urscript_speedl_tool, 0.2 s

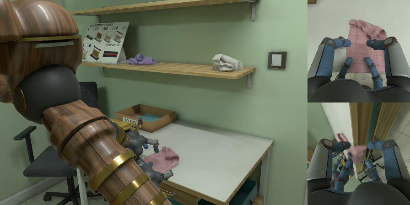R -19 595 908, 25 52 82, -88 47 -3, 75, tips 0 -47 179, 47 0 179, 0 47 179, -47 0 179. L -51 571 1104, 49 67 56, 84 -52 -11, 71, tips 0 45 179, 45 0 179, 0 -45 179, -45 0 179. Base. Camera 617, -1 28 96, 100 4 0

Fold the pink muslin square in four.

speedl(in_tool([0.000, 0.000, 0.000, 0.00, 0.00, 0.00]), a=5) # right
rq_move(157) # right
set_thumb([0.000, 0.000, 0.000]) # right
set_index([0.000, 0.000, 0.000]) # right
set_middle([0.000, 0.000, 0.000]) # right
set_ring([0.000, 0.000, 0.000]) # right
speedl(in_tool([0.007, -0.008, 0.005, 0.00, 0.00, 0.00]), a=5) # left
rq_move(157) # left
set_thumb([0.000, 0.007, 0.000]) # left
set_index([0.005, 0.000, 0.000]) # left
set_middle([0.000, -0.008, 0.000]) # left
set_ring([-0.008, 0.000, 0.000]) # left
set_base([0.000, 0.000, 0.00])
